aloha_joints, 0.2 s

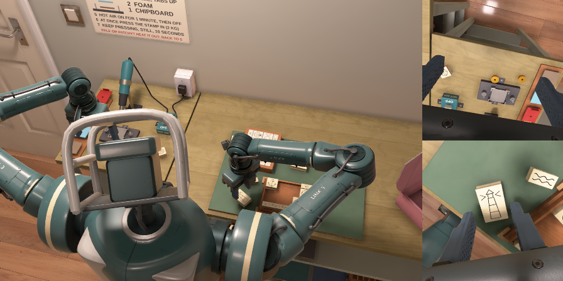R joints 99 38 -109 122 -91 75 25, 362 -118 68, 1 0 -100, 84 -53 0, 43. L joints -14 120 27 122 120 -83 41, 343 309 238, 0 0 -100, 0 100 0, 110. Torso joints 244. Base. Camera -354 -290 1183, 61 22 -77, 27 -96 -6
[-0.242, 2.093, 0.468, 2.136, 2.095, -1.451, 0.720, 1.00, 1.731, 0.658, -1.894, 2.123, -1.586, 1.313, 0.441, 0.39, 0.244, 0.000, 0.000, 0.000]

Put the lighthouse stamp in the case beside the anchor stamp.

[-0.243, 2.094, 0.468, 2.135, 2.096, -1.451, 0.720, 1.00, 1.703, 0.653, -1.910, 2.115, -1.620, 1.294, 0.444, 0.39, 0.244, 0.000, 0.000, 0.000]
